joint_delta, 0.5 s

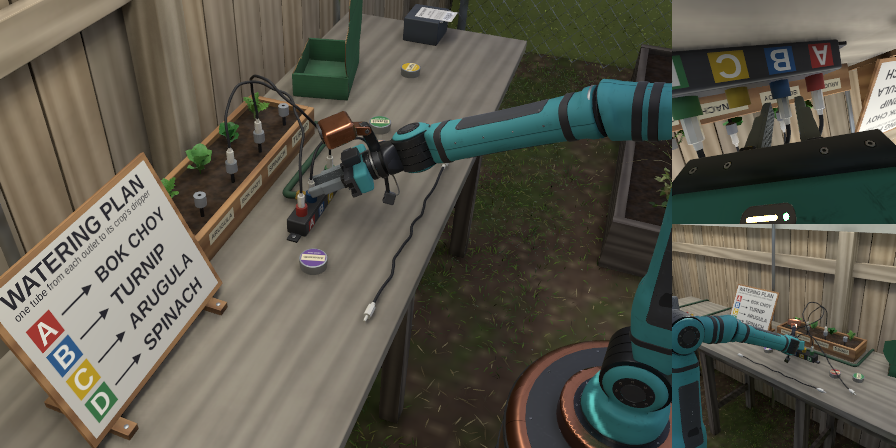R joints 0 -2 120 92 27 -105, 772 96 922, 79 45 -41, -49 87 0, 28. Camera 187 1104 1778, 36 -68 -64, -88 -47 0

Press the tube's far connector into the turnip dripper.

R537433491136596757500
